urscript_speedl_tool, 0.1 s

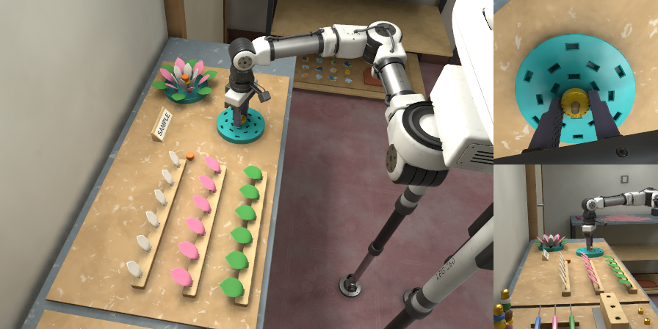R 13 806 849, 0 100 -1, -48 0 -88, 32. Base. Camera 1652, 3 77 64, 100 -4 0

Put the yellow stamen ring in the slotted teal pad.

speedl(in_tool([0.000, 0.001, 0.004, 0.00, 0.00, 0.00]), a=5)
rq_move(157)
set_base([0.000, 0.000, 0.00])
